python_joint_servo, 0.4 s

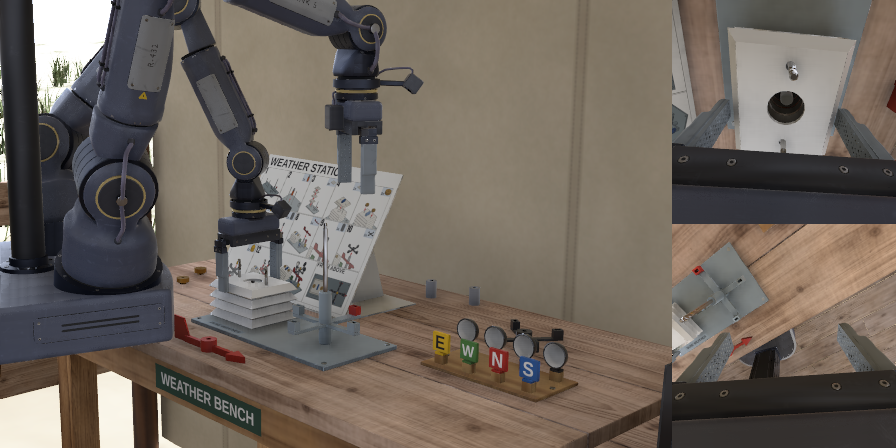R joints 7 8 5 102 -22 71 17, 402 -300 315, 0 0 -100, -21 -98 0, 110. L joints -34 49 -17 116 -13 25 -40, 379 64 80, 0 -1 -100, -97 -26 0, 110. Torso joints 576. Base. Camera -310 -1598 533, 45 87 -19, 89 -46 0
right.servo_j([0.127, 0.135, 0.080, 1.773, -0.386, 1.240, 0.288])
right.gripper.move(0.110)
left.servo_j([-0.601, 0.848, -0.295, 2.024, -0.231, 0.433, -0.703])
left.gripper.move(0.110)
torso.move(0.576)
base.move(0.000, 0.000, 0.000)

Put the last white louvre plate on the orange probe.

right.servo_j([0.127, 0.134, 0.080, 1.773, -0.386, 1.240, 0.288])
left.servo_j([-0.516, 0.618, -0.328, 2.100, -0.288, 0.552, -0.817])
